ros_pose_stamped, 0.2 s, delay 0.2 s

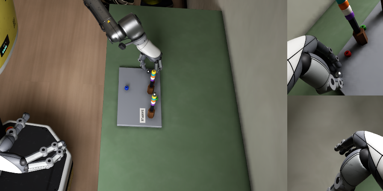R 362 -418 558, 54 84 7, 84 -54 -4, 104, tips 9 -10 133, 25 112 135, 7 113 135, -11 113 131. L 598 261 31, 0 0 -100, -96 29 0, 22, tips 15 -31 134, 26 -69 136, 7 -70 135, -11 -44 71. Base. Camera 586 -930 1444, 0 60 -80, 99 11 9
right_pose: {position: {x: 0.3617, y: -0.4180, z: 0.5580}, orientation: {x: -0.605, y: -0.313, z: -0.637, w: 0.362}}
right_gripper: {position: 0.1037}
right_thumb: {thumb_x: 0.0088, thumb_y: -0.0100, thumb_z: 0.1331}
right_index: {index_x: 0.0249, index_y: 0.1122, index_z: 0.1349}
right_middle: {middle_x: 0.0065, middle_y: 0.1127, middle_z: 0.1353}
right_ring: {ring_x: -0.0114, ring_y: 0.1131, ring_z: 0.1313}
left_pose: {position: {x: 0.5979, y: 0.2611, z: 0.0313}, orientation: {x: 0.595, y: -0.804, z: 0.001, w: 0.001}}
left_gripper: {position: 0.0220}
left_thumb: {thumb_x: 0.0154, thumb_y: -0.0311, thumb_z: 0.1339}
left_index: {index_x: 0.0258, index_y: -0.0689, index_z: 0.1356}
left_middle: {middle_x: 0.0068, middle_y: -0.0695, middle_z: 0.1353}
left_ring: {ring_x: -0.0109, ring_y: -0.0436, ring_z: 0.0711}
base: {forward: 0.0000, left: 0.0000, turn_left: 0.000}

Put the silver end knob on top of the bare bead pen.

right_pose: {position: {x: 0.3617, y: -0.4182, z: 0.5579}, orientation: {x: -0.604, y: -0.313, z: -0.637, w: 0.362}}
left_pose: {position: {x: 0.5976, y: 0.2612, z: 0.0281}, orientation: {x: 0.595, y: -0.804, z: 0.001, w: 0.001}}
left_gripper: {position: 0.0089}
left_thumb: {thumb_x: 0.0157, thumb_y: -0.0362, thumb_z: 0.1349}
left_index: {index_x: 0.0258, index_y: -0.0592, index_z: 0.1357}
left_middle: {middle_x: 0.0068, middle_y: -0.0616, middle_z: 0.1354}
left_ring: {ring_x: -0.0109, ring_y: -0.0436, ring_z: 0.0712}
base: {forward: 0.0001, left: -0.0002, turn_left: 0.000}
